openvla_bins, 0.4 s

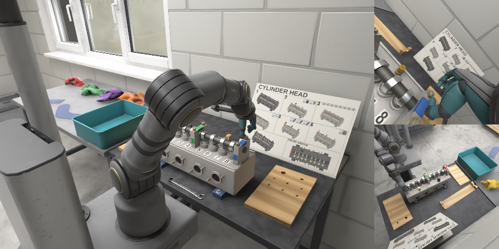R 203 38 904, 5 90 44, 63 -37 69, 16, tips 14 19 90, 14 59 91, 5 37 62. Base. Camera 1433, -5 -90 -44

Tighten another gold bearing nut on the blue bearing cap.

128 135 131 127 112 120 32 129 131 128 128 124 128 128 128 128 128 128 128
